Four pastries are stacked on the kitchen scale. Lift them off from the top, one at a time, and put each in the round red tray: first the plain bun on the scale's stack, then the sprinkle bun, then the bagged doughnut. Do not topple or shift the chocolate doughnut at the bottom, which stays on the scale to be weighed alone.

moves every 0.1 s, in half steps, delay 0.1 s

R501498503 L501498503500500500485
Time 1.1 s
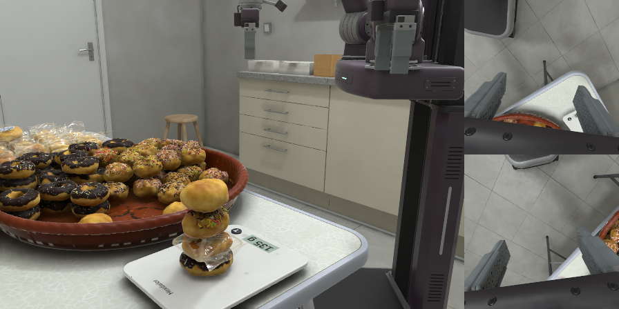C515 R512509557499600500494500400094e568418584 L575510446500600499494499400094e594407495

L493502496499498502500
L478508483499496502500
L459516466498490506500
L439526449497484510500
L426530436494480513500
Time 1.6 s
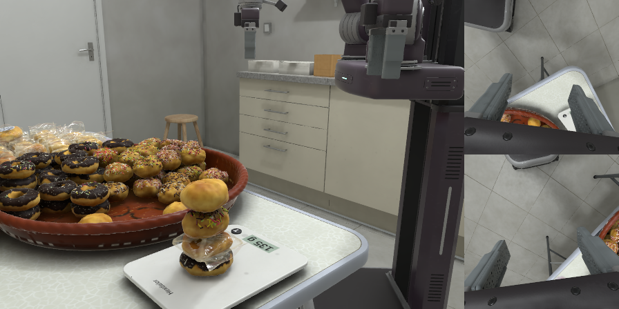C515 R513508558499600500494500400094e568418584 L568513441497600499499499400079e591409490

L417532431493476517500
L415532431494470519500
L417532431493468521500
L417532431491468522500
L417532431491468522500
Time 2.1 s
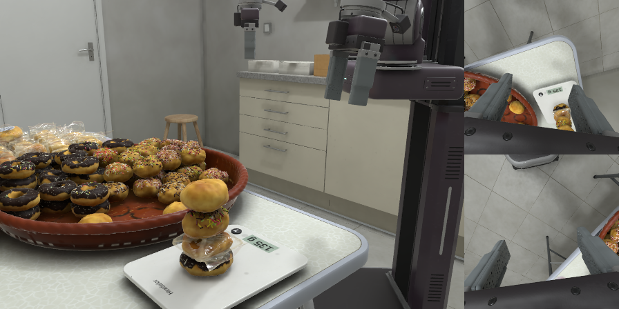C515 R512509558499600500494500400094e568418584 L544523421482598491527496404079e578419470

L418530429491468522500
L418530429491468522500
L418530429491468520500
L418530428492470518500
L420528430492474518500
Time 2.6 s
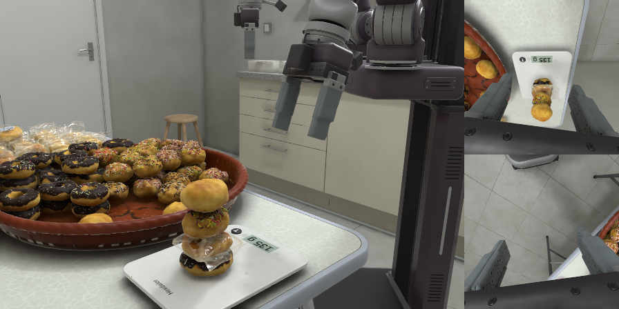C515 R512509558499600500494500400094e568418584 L521532401471593478554497416079e567433458

L423528433493476517500
L436522444494482513500
L456514461495490509500
L475504479
L490498493497498503500
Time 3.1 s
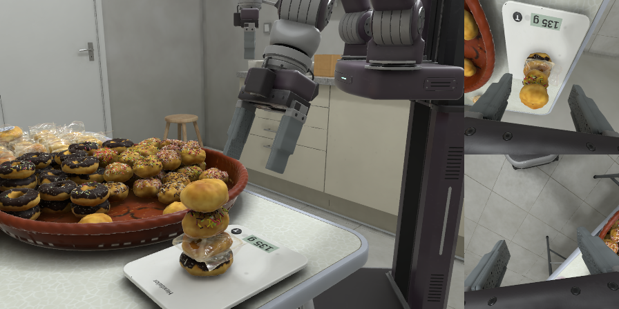C515 R512509557499600500494500400094e568418584 L507538389466590471565500424079e560445452

L498496499
hold
hold
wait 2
L505494504
hold
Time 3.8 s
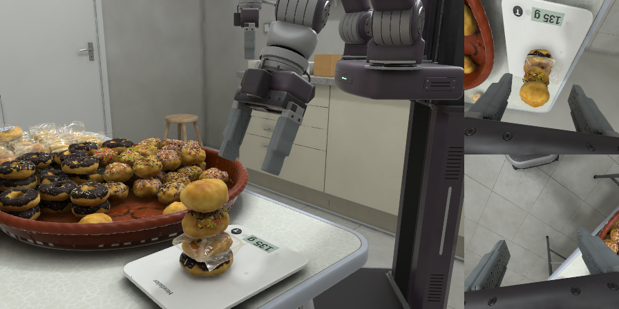C515 R512509558499600500494500400094e568418584 L506538388466589470565500424079e559446452

hold
hold
L490504493
L476512482
L459520470
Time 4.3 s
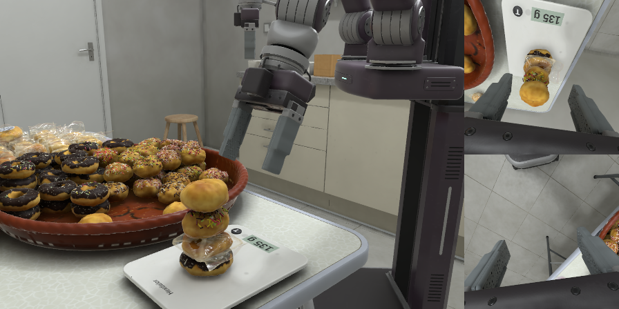C515 R512508558499600500494500400094e568418584 L506538388466589470565500424079e559447451

L449526463
L451530463
L458526468499500502493
L471520478
L483514488
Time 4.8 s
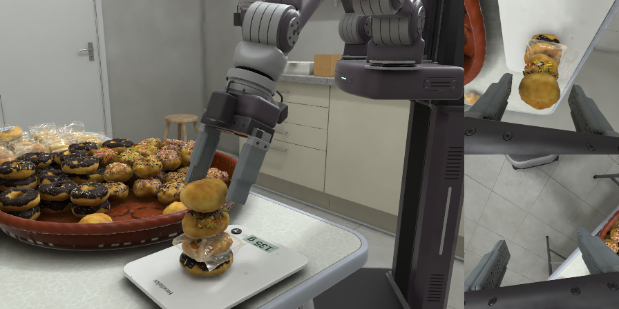C515 R512509557499600500494500400094e568418584 L494545379466590471565500424079e552466446

L491506495
hold
hold
L504496501500500500475
hold
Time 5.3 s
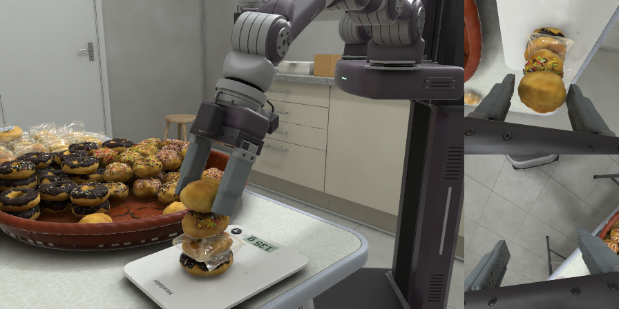C515 R512509558499600500494500400094e568418584 L491548377466589471565500424057e551472445

L502498501500500500497
L501498503
hold
hold
hold
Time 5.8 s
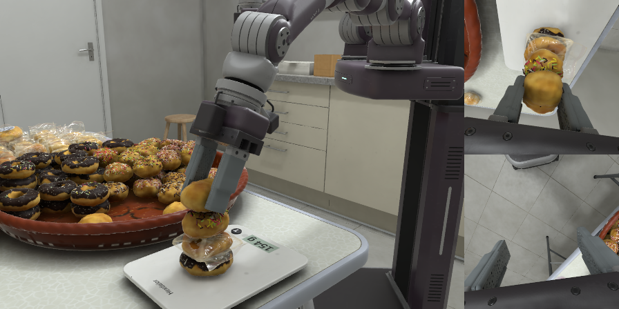C515 R512509558499600500494500400094e568418584 L491548377466589471565500424045e551473445

L498482508
L491468516499502502500
L478472531499504502500
L466490548500506500500
L457504556500506500500
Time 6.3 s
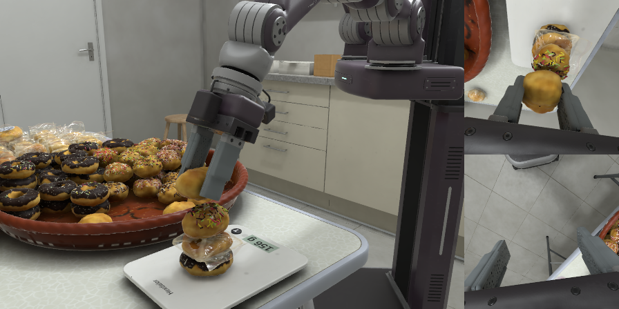C515 R512509558499600500494500400094e568418584 L488544380465589471564500423045e550468447

L456512553500506500500
L458516554
L458514554500504500500
L458514554
L459516554499504502500
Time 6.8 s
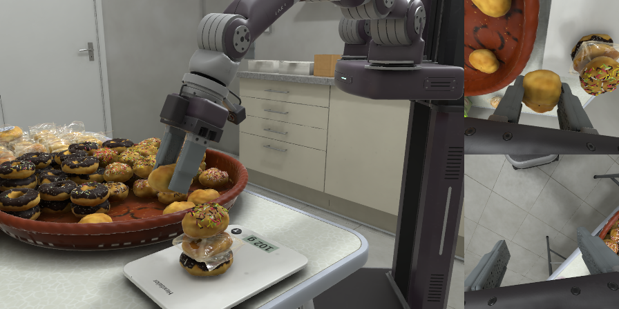C515 R512509557499600500494500400094e568418584 L476547394464589473561500420045e543468454

L460518552
L461522550500504500500
L461532549
L465540543
L471548537499504502500
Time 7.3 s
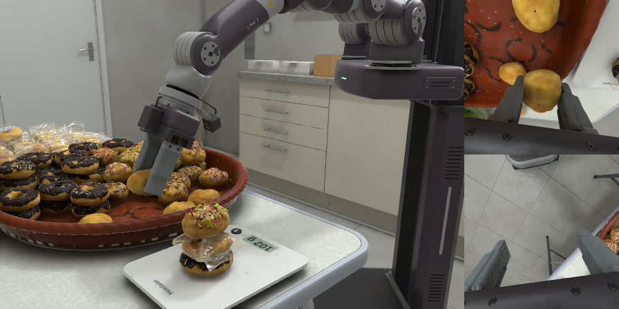C515 R512509558499600500494500400094e568418584 L465554407463589474558500419045e536473460

L478552531
L487556521499504502500
L491554514
L498542508
L501526504
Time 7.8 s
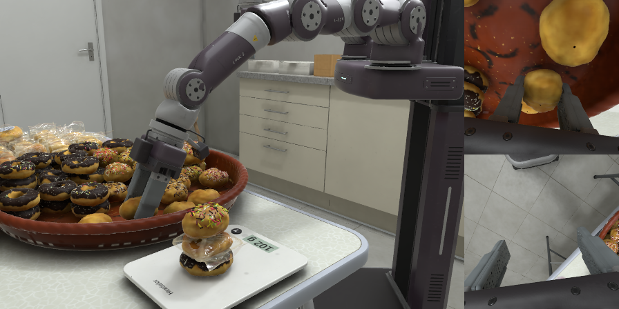C515 R512509558499600500494500400094e568418584 L459569414462589475556500417045e533487464

L502510501
hold
hold
hold
hold
L503496503500500500516
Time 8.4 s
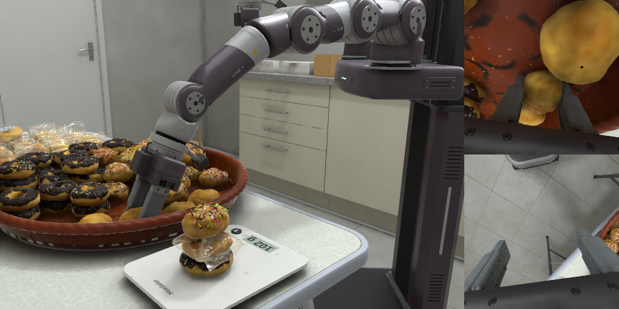C515 R512509558499600500494500400094e568418584 L459573414462589474556500417045e533492464

hold
hold
hold
L502492501
L502476501
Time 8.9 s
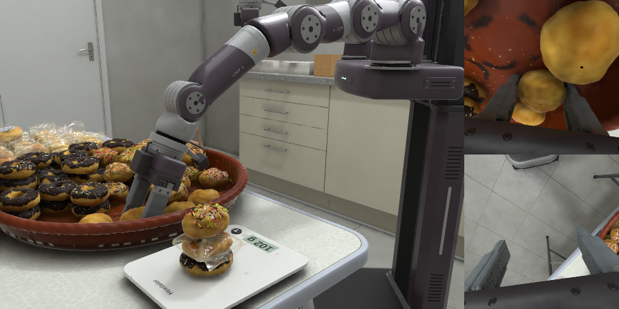C515 R512509558499600500494500400094e568418584 L459573414462589475556500417061e533491464

L504454499
L516428495
L529410488
L550412474500498500500
L571426462501496498518
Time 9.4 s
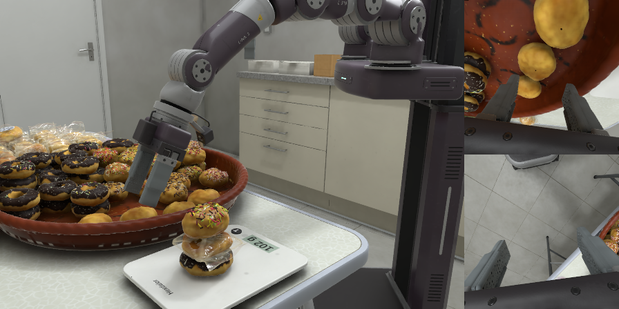C515 R512509558499600500494500400094e568418584 L462557412461588474556500417061e534476463

L587450452501496498500
L596470449501496498500
L600484444501494498500
L600490444501492498500
L597494447501492498500
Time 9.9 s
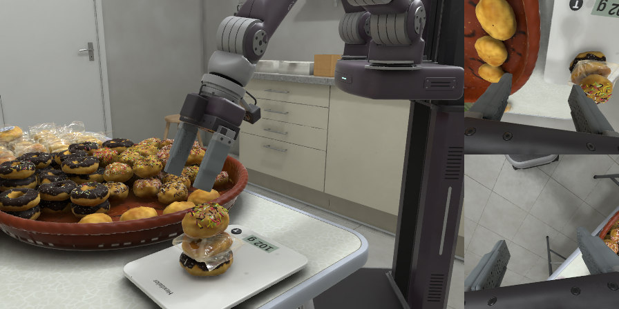C515 R512509558499600500494500400094e568418584 L486548398463589472560500420079e546458456

L589492453501492498500
L570494464501492498500
L545496477500494500500
L524498491500496500500
L509498499
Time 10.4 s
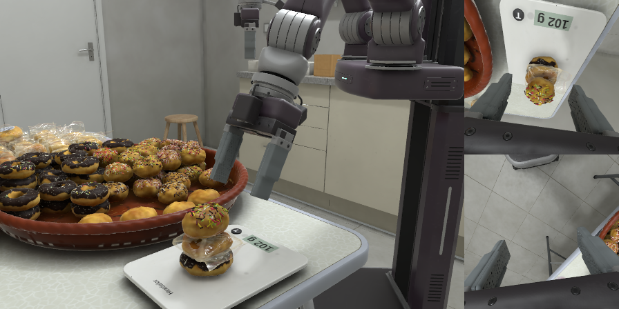C515 R512508558499600500494500400094e568418584 L503547388465589471564500424079e556454450

hold
hold
L492504493
L480512483
L469522471
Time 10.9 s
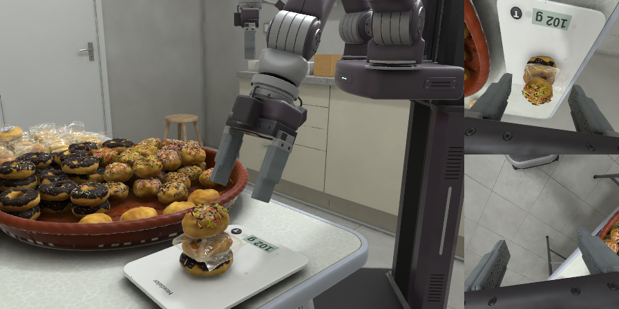C515 R512508558499600500494500400094e568418584 L502548387465589471565500424079e556455449

L459528464500498500500
L459530466
L465528472498500499493
L477520480
L487514489
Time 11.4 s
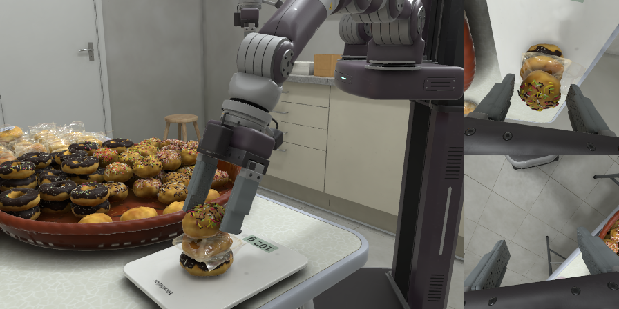C515 R512509557499600500494500400094e568418584 L493556378467590471565500424072e551474445

L493506496
hold
L502496501
L504496501499500502475
hold
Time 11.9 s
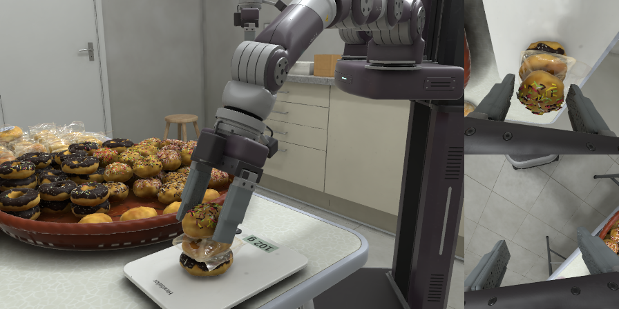C515 R512509558499600500494500400094e568418584 L491557377466589470565499424070e550480445

hold
L501496503500500500497
hold
hold
hold
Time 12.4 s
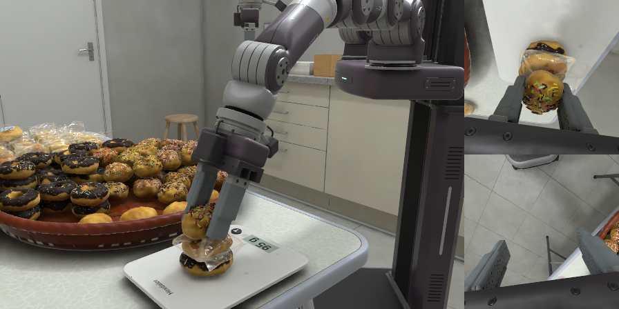C515 R512509558499600500494500400094e568418584 L491557377466589470565500424045e550480445

hold
L501480509
L502466521
L500466552
L498478585500498500500
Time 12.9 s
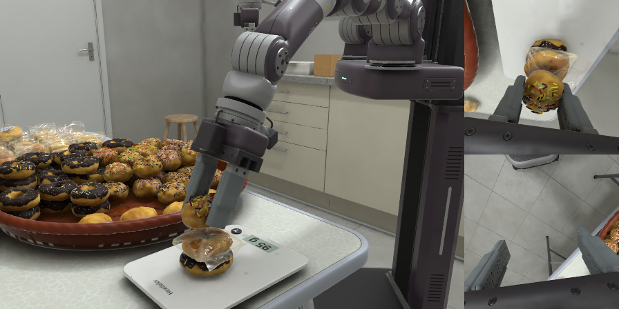C515 R512509557499600500494500400094e568418584 L491553379466589470565500424045e550475446

L496490604500492500500
L496498610500486500500
L496502610503480499500
Re498502499 L496502610503478499500e471456558
L496504612501476498500
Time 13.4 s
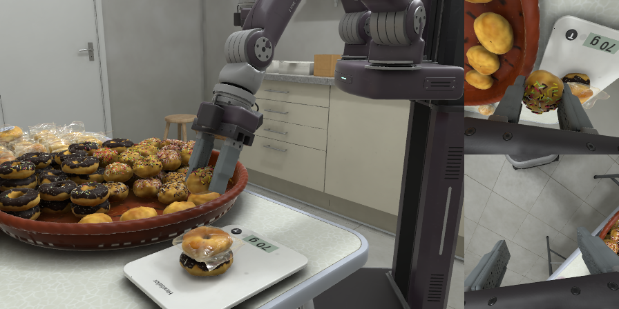C515 R512509558499600500494500400094e568418584 L489552409470589466575500434045e544453462

L496504612500476500500
L496504612500478500500
L497504613500482500500
L497504613500488500500
L497512606501494498500
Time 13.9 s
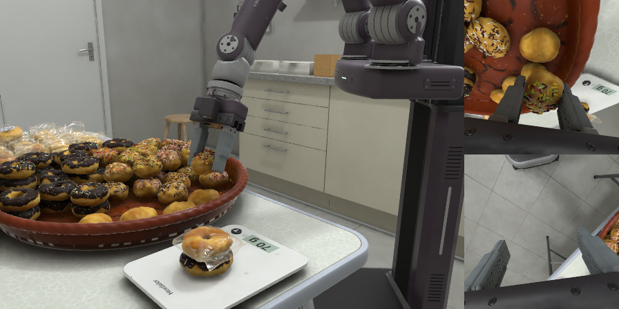C515 R512509558499600500494500400094e568418584 L487554436476589461585500447045e542450477

L495538587501500498500
L497564562500504500500
L500572534
L502566513502502501500
L503548503
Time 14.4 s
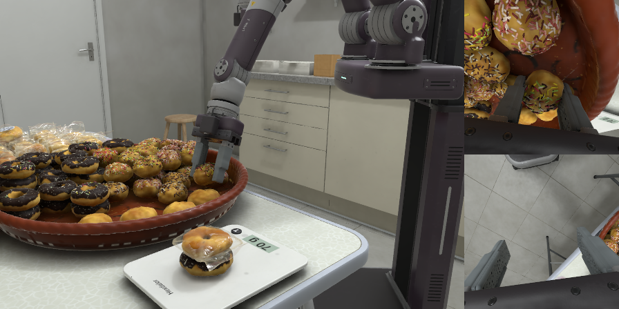C515 R512509558499600500494500400094e568418584 L486567452476589461585500447045e539458488

L502530501
L502512501
hold
hold
hold
L502498501500500500516
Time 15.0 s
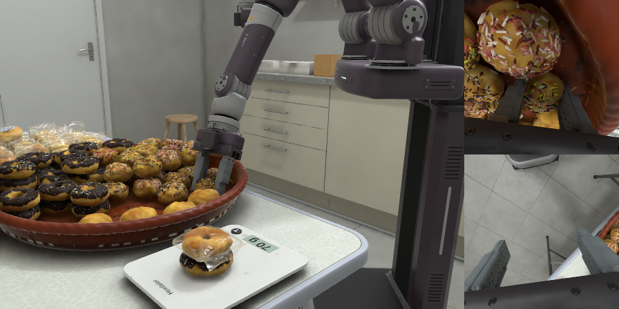C515 R512509558499600500494500400094e568418584 L486573453476589462585500447045e538465488

hold
L501498503
hold
L502494501
L503478499
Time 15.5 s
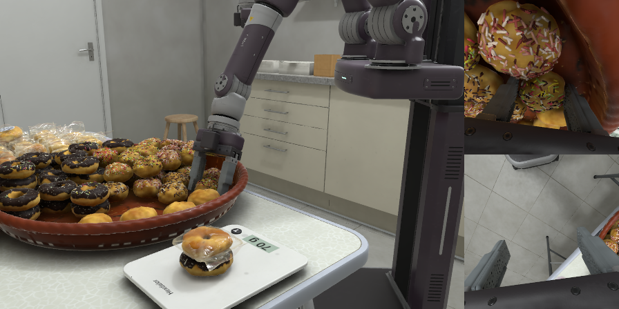C515 R512509558499600500494500400094e568418584 L486573453476589462585500447061e538465488

Re498502499 L502458492498498499500e499464496
Re498504499 L510438474498494499500e502448486
L516428450500488500500
L524440424500482500500
L531456405500478500530
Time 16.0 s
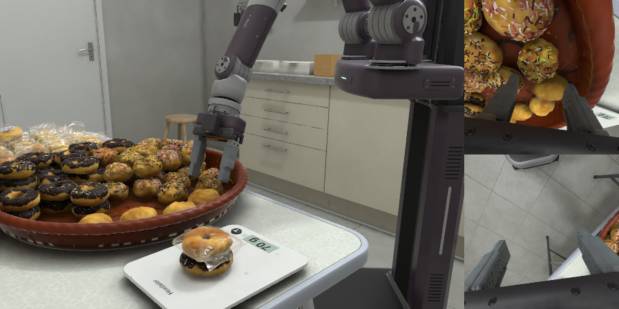C515 R512509558499600500494500400094e568418584 L488562447477589460587500451061e539455485

L532474395500476500500
L532486393500476500500
L532492393498476499500
L534492393498478499500
L530490398
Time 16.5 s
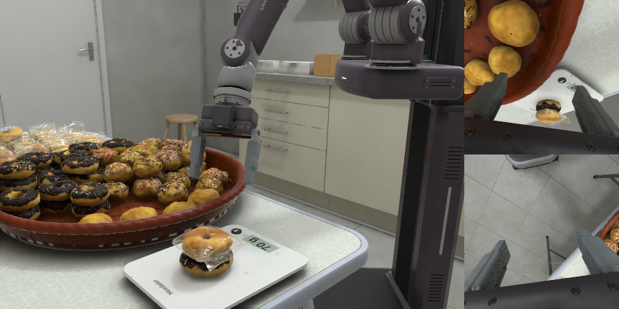C515 R512509557499600500494500400094e568418584 L497555416487589457596500472091e543454467

L527492408
L519494433497514501500
L510494457497530501500
L505494472497538501500
L504494476499540502500
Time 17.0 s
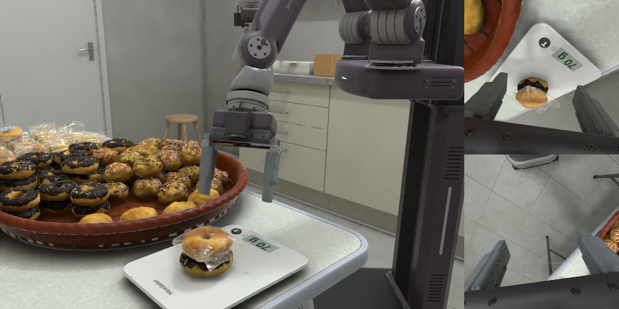C515 R512509557499600500494500400094e568418584 L502554398484589457594500465091e547456459

L505494477500540500500
L505496477500538500500
L505496477500536500500
L507496477500534500500
L507496479499528502500
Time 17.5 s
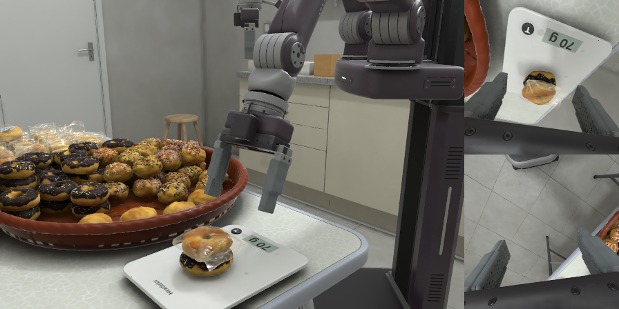C515 R512509557499600500494500400094e568418584 L503554392471589466576500435091e552456451

L506496483499520502500
L503496490
hold
hold
hold
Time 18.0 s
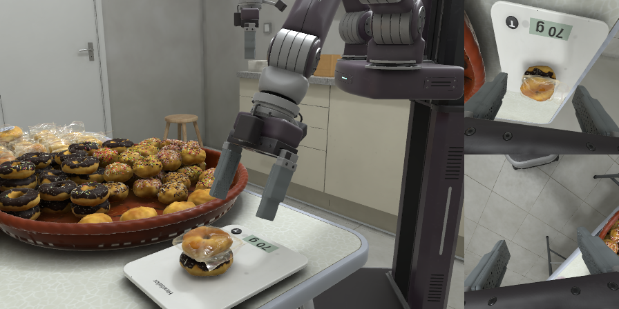C515 R512509558499600500494500400094e568418584 L503554388466589470565500424091e555458448

L494504494
L482512484
L469522473
L459530466
L459532466
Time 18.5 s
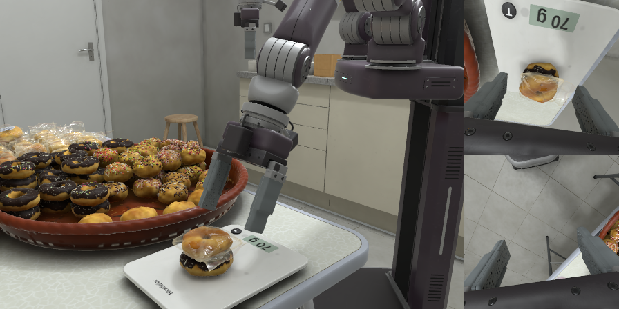C515 R512509558499600500494500400094e568418584 L498558383466589471565500424091e553465446

L467528473497500501493
L476520482
L487512489
L495506496
hold
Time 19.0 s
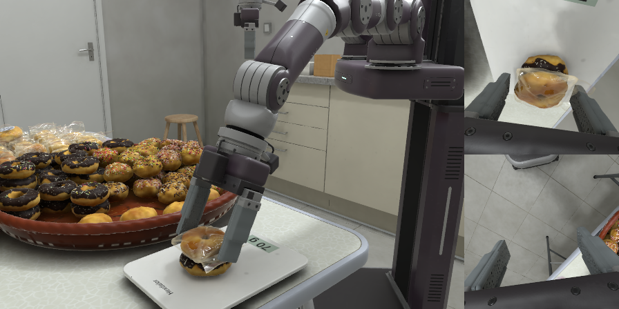C515 R512509558499600500494500400094e568418585 L491564377466589470565500424084e550484445

hold
L502496501500500500474
hold
hold
L501496503500500500497
